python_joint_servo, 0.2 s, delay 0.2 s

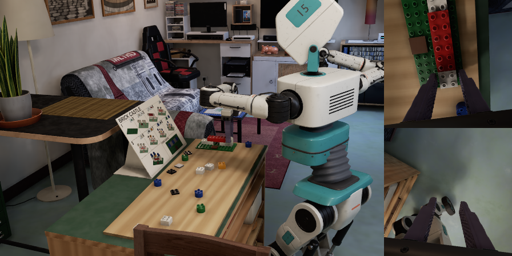R joints 135 91 -111 132 -74 109 -97, 280 -370 194, 0 0 -100, -63 -78 0, 44. L joints 90 15 -97 78 -88 83 95, 508 44 56, 0 0 -100, 52 -85 0, 40. Torso joints 326. Base. Camera -897 1406 803, 74 -59 -33, -64 -77 -4
right.servo_j([2.353, 1.595, -1.929, 2.310, -1.289, 1.894, -1.696])
right.gripper.move(0.044)
left.servo_j([1.579, 0.256, -1.698, 1.360, -1.537, 1.450, 1.651])
left.gripper.move(0.040)
torso.move(0.326)
base.move(0.000, 0.000, 0.000)

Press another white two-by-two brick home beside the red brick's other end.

left.servo_j([1.588, 0.258, -1.692, 1.362, -1.530, 1.459, 1.651])
